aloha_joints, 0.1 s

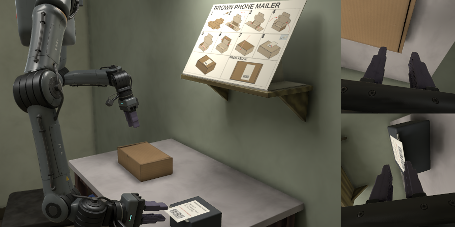R joints -17 47 -49 45 59 42 -9, 281 -533 98, 93 25 -26, -25 -6 -97, 24. L joints -11 16 -23 116 -55 -80 99, 319 108 170, 24 -8 -97, -26 95 -14, 40. Torso joints 668. Base. Camera 66 -1388 616, 26 93 -25, 96 -27 0
[-0.199, 0.280, -0.396, 2.025, -0.965, -1.404, 1.730, 0.43, -0.303, 0.823, -0.861, 0.786, 1.037, 0.739, -0.159, 0.25, 0.668, 0.000, 0.000, 0.000]

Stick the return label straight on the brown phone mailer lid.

[-0.199, 0.280, -0.396, 2.025, -0.965, -1.404, 1.730, 0.43, -0.215, 0.731, -0.862, 0.613, 1.029, 0.825, -0.129, 0.25, 0.668, 0.000, 0.000, 0.000]
